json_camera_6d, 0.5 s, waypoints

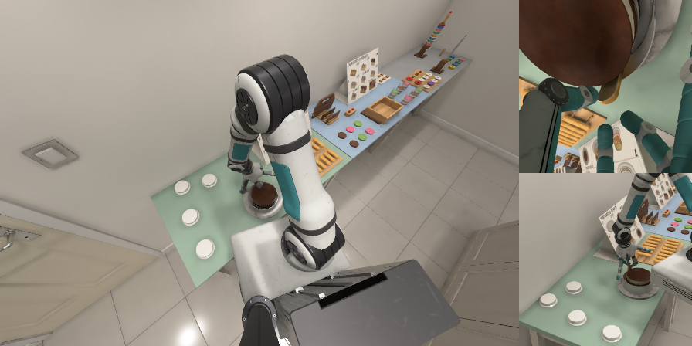R 0 26 895, 34 30 89, -26 -88 39, 34, tips 0 -25 147, 111 -36 131, 15 20 147, -15 20 147, -113 -37 129. Base. Camera 888, 0 -54 -84
{"arm": {"position": [0.000, 0.026, 0.895], "rotation": [-0.902, 0.370, 0.223, -0.264, -0.880, 0.394], "gripper": 0.034, "thumb": [0.000, -0.025, 0.147], "index": [0.111, -0.036, 0.131], "middle": [0.015, 0.020, 0.147], "ring": [-0.015, 0.020, 0.147], "little": [-0.113, -0.037, 0.129]}, "base": [0.000, 0.000, 0.000]}

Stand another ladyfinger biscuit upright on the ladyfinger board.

{"arm": {"position": [0.081, -0.005, 0.891], "rotation": [-0.793, 0.580, 0.188, -0.359, -0.693, 0.625], "gripper": 0.056, "thumb": [0.000, -0.036, 0.147], "index": [0.113, -0.037, 0.129], "middle": [0.021, 0.029, 0.147], "ring": [-0.022, 0.029, 0.147], "little": [-0.112, -0.037, 0.129]}, "base": [0.000, 0.000, 0.000]}
